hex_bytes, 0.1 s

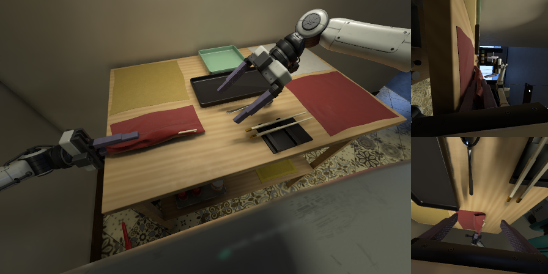R 75 339 372, -68 71 -20, 29 1 -96, 126. L -210 391 274, 95 0 30, -6 -98 17, 15. Base. Head -17 54. Camera 423, 0 81 58, 100 0 0

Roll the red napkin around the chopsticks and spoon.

80080080080080080003780F8068017F480C72FE7A800800800800800
